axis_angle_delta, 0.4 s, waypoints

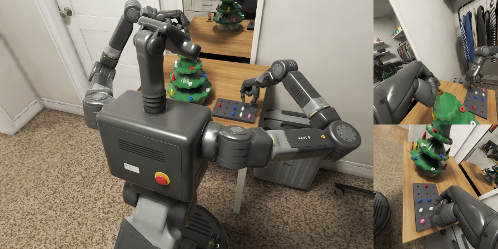R 464 -181 887, -14 10 -98, 52 86 1, 14, tips 15 27 124, 15 67 126, 7 44 75, -10 40 66, -22 39 60. L 506 101 1132, 9 -58 -81, -68 56 -47, 0, tips 21 -44 80, 18 -48 125, 6 -44 74, -10 -40 66, -22 -39 60. Base. Camera -391 -315 1596, 64 32 -70, 39 -92 -7

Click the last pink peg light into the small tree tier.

right position: -1.7 -2.2 -3.2; rotation: -0.52 0.48 0.71 0.7; thumb: 0.0 0.0 0.0; index: 0.0 0.0 0.0; middle: 0.0 0.0 0.0; ring: 0.0 0.0 -0.1; little: 0.0 0.0 0.0
left position: 0.1 0.0 0.0; thumb: -0.1 0.0 0.0; index: 0.0 0.1 0.0; middle: 0.0 0.0 0.0; ring: 0.0 0.0 0.0; little: 0.0 0.0 0.0
base: 0.0 0.0 0.0
